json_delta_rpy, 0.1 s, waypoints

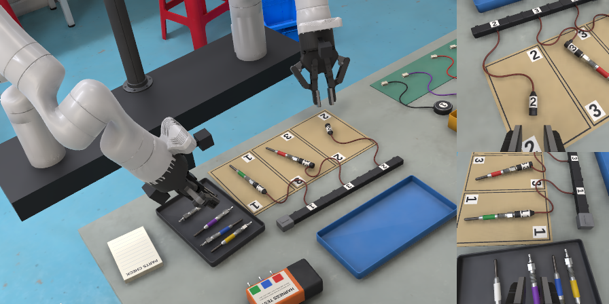R 592 -175 75, 6 50 -86, 100 -9 1, 14. L 507 204 68, 43 -26 -86, -50 -87 1, 22. Camera 1265 -492 794, -67 38 -64, 58 80 -14

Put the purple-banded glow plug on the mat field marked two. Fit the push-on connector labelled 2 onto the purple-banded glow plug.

{"right": {"position": {"x": 6.4, "y": -23.4, "z": -3.9}, "rotation": {"roll": 0.1, "pitch": 0.7, "yaw": 7.5}}, "left": {"position": {"x": 0.2, "y": 0.1, "z": 0.3}, "rotation": {"roll": 0.3, "pitch": -0.2, "yaw": -0.3}}}
